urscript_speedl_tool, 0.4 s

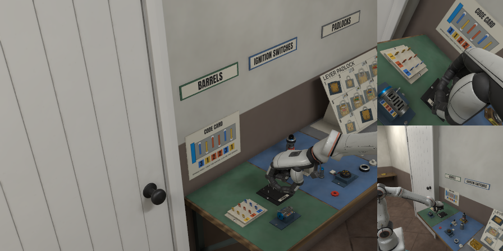R 243 1085 1396, -15 98 11, -82 -18 54, 0, tips 24 57 155, 27 74 157, 9 62 97, -14 58 86, -31 57 78. Base. Camera 1144, -4 49 87, 100 8 0

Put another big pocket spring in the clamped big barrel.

speedl(in_tool([0.142, -0.082, -0.012, 0.00, 0.00, 0.00]), a=5)
rq_move(254)
set_thumb([0.000, 0.000, 0.000])
set_index([0.000, 0.000, 0.000])
set_middle([0.000, 0.000, 0.000])
set_ring([0.000, 0.000, 0.000])
set_little([0.000, 0.000, 0.000])
set_base([0.000, 0.000, 0.000])
